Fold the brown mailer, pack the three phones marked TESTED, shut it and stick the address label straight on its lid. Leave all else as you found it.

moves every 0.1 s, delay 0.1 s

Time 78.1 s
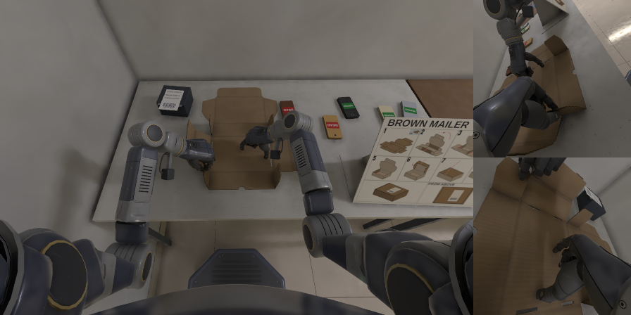C559 R521664357500600501409500541055t515499624i515594625m506543574r490540566l479539559e557624274 L478650332500600500404500471000t515462624i517447626m507457574r490460566l479461559e444627258 E500559

L503500515i503520490m500500497r500500497
L503501519m500500497r500500497l501499498
L503503521i503519491m500500497l501499498
L503505522500499500500m500500497r500500497l500500498
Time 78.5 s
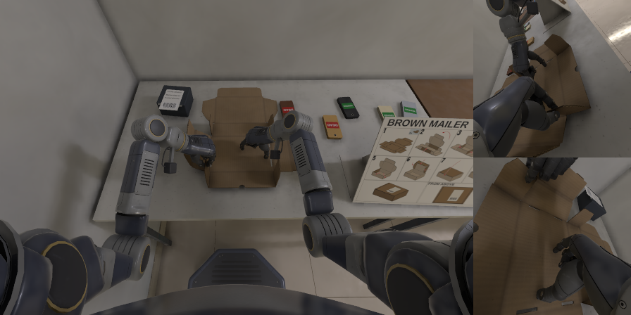C559 R521664357500600501409500540055t514499624i515595625m506543574r490540566l479539559e557624275 L479650337500600500404500472000t515461624i518449625m507456569r490460562l479460556e442626264 E500559

Rt506504502i501498501 L503508521499499500500m500500497l500500498e492494518
L502510520498500500500
Rt506505501 L500512519498500500500m500500497r500499497l500499498
L500514517498500500500
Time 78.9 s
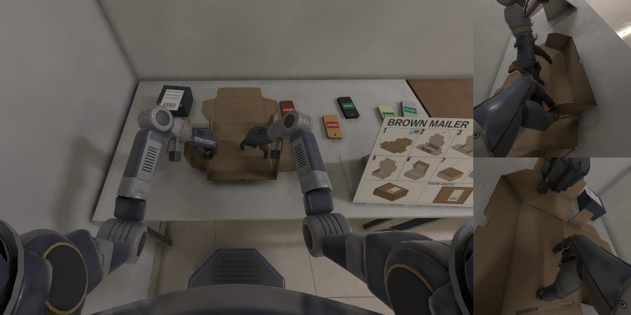C559 R521664357500600501409500541054t515500625i515594626m506543574r490540566l479539559e557624275 L480652345500600497404500471000t514461623i518449625m507456566r490460559l479460553e439623272 E500559

L500516516497500500500
L500517514497500500500t505478491m500499499r500499499l500499499
Rt506504501 L500515511498500500500
L500503503
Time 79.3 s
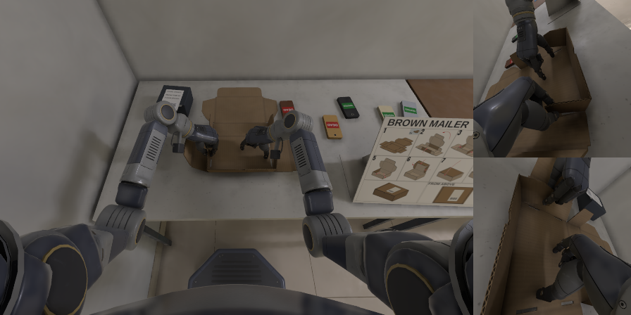C559 R521664357500600501409500541054t515499625i515595626m506543574r490540566l479539559e557624274 L480657351501600492404498472000t514461623i518449625m507456564r490459557l478459552e438620278 E500559

L500490494503499501500t506478491m500499499r500499499
Ri501499500 L500484489505499501500
L501484486505500500500
Rt506504500 L500486484504500500500
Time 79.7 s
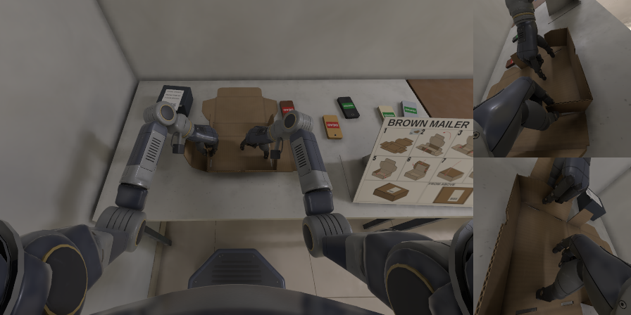C559 R521664357500600501409500540054t515499625i515594626m506543574r490540566l479539559e557624274 L480655349500600494404498471000t514461624i518449625m507455563r490458556l478458551e438621276 E500559

L499488483504500500500
L500492489
hold
hold
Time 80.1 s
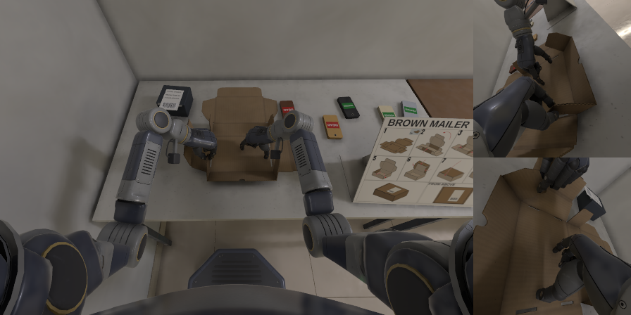C559 R521664357500600501409500540055t515499624i515595625m506543574r490540566l479539559e557624274 L480651343500600500404500471000t514460624i517449625m507455562r490457556l478458551e440624268 E500559

Lt507478491
hold
Rt505504501
Ri500499500 L500497500
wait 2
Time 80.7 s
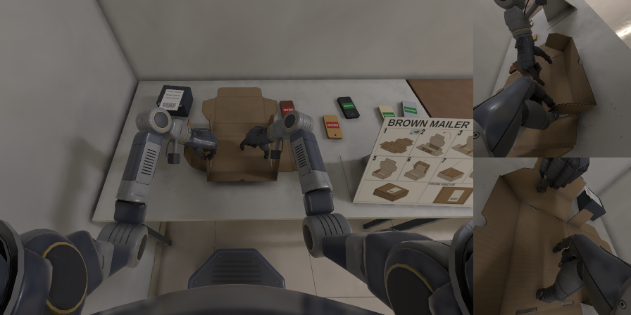C559 R521664356500600501409499540055t515499624i515595625m506543574r490540566l479539559e557624274 L480650343500600500404500471000t514460624i517449625m507455562r490457556l478458551e440624268 E500559

L500498501
Rt505505501
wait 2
Lt504489496i501510496
Rt505506502 Lt500501500i500501500
Lt500501500i500499500
Lt500502500i500497500
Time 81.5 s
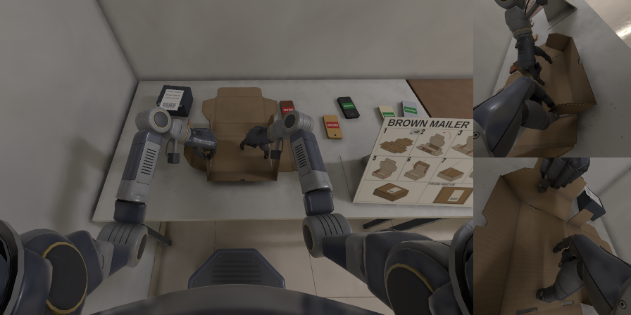C559 R521664356500600501409500540055t515499624i515595625m506543574r490540566l479539559e557624274 L480650343500600500404500471000t514461624i517448625m507455562r490457556l478458551e439624269 E500559

Rt506506501 Lt500503500i500496500
Lt500507500i499491500m500500502r500501502l500501501
Lt501513500i499485500m500503504r500503503l500500503
Lm500502508r500502506l500501504
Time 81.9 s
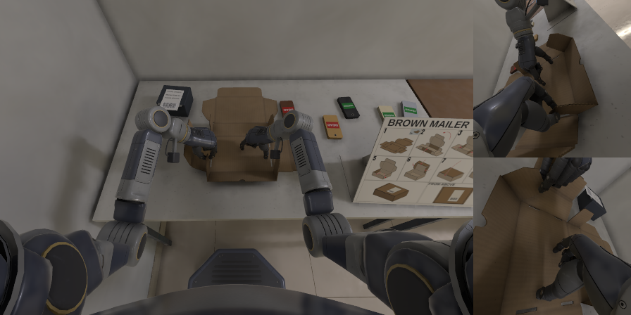C559 R521664357501600501409500540054t515500625i515595625m506543574r490540566l479539559e557624274 L480650343500600500404500471002t514466624i517443625m507455563r490458556l478458551e439624269 E500559

Rt506505500 Li499492500m500501504r500501504
Lt500502500m500500506r500500503l501502505
Ri500498501 Li499499500m500500505r500500502l501502503
Rt505504501 Lr500500502l501501503
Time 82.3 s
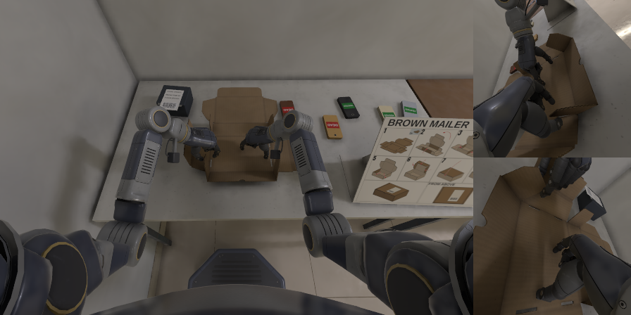C559 R521664356500600501409500540055t515499624i515595625m506543574r490540566l479539559e557624274 L480650343500600500404500471017t515476624i516431625m507457569r490460562l478460556e439624269 E500559

Lr500500502l500500502
Lr500500502
L501491500r500500502l500500501
Ri501499500 L501476500
